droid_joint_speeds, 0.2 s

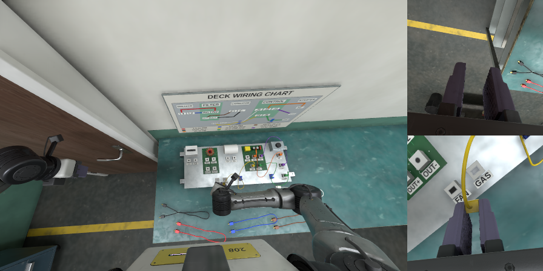R joints 19 30 -88 125 1 -105 117, 214 -101 102, 31 -18 -93, -50 -86 0, 13. L joints 57 97 -75 132 81 -74 36, 300 450 337, 0 0 -100, 0 -100 0, 24. Torso joints 609. Base. Head -4 69. Camera 216 -4 852, 36 -2 -93, -6 -100 0

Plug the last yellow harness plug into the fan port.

[0.27, 0.00, -0.58, -0.19, -0.53, 0.43, -0.61, 1.00, 0.00, 0.00, 0.00, 0.00, 0.00, 0.00, 0.00, 0.74, -0.001, 0.000, 0.000, 0.00, 0.00, 0.00]
